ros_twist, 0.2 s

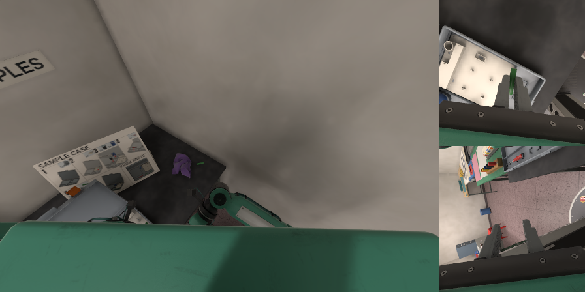R 165 127 214, -64 58 -50, 46 -23 -86, 36. L 227 342 78, 24 -2 -97, -25 -97 -4, 9. Base. Camera 127 4 820, 60 1 -80, 2 -100 0

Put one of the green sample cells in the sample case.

right_twist: {linear: {x: 0.000, y: 0.000, z: 0.000}, angular: {x: 0.00, y: 0.00, z: 0.00}}
right_gripper: {position: 0.036}
left_twist: {linear: {x: -0.247, y: 0.066, z: -0.017}, angular: {x: -0.07, y: 0.02, z: -0.78}}
left_gripper: {position: 0.000}
cmd_vel: {linear: {x: 0.000, y: 0.000}, angular: {z: 0.00}}
